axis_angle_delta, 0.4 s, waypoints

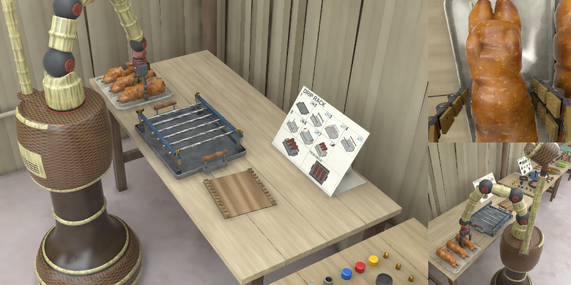R 534 79 33, -1 0 -100, 41 91 -1, 98. Base. Camera -1076 -1767 1462, 62 53 -58, 65 -76 0

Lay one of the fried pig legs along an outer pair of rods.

position: 0.0 0.0 0.0; gripper: 7.1
base: 0.0 0.0 0.0
